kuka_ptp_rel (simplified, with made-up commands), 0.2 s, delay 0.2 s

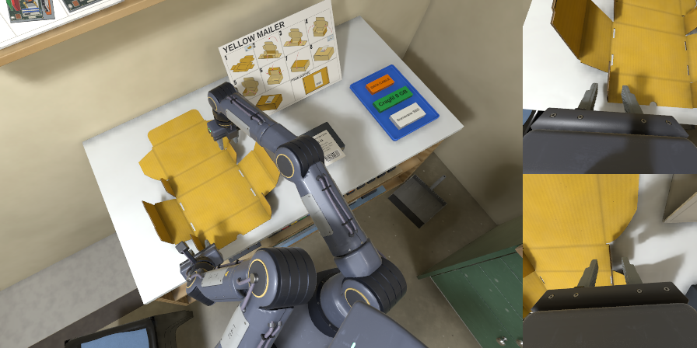R joints -5 74 -1 32 -13 80 8, 673 -133 67, -6 10 -99, 1 -99 -10, 44. L joints -69 64 -61 141 -30 -36 67, 403 114 61, 61 -7 -79, 0 -100 9, 44. Torso joints 580. Base. Camera 119 29 1078, 36 -18 -92, -52 -86 -3

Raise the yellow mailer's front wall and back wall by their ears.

R: PTP_REL {A1 0.04, A2 0.10, A3 0.00, A4 -0.10, A5 0.00, A6 0.00, A7 -0.03}
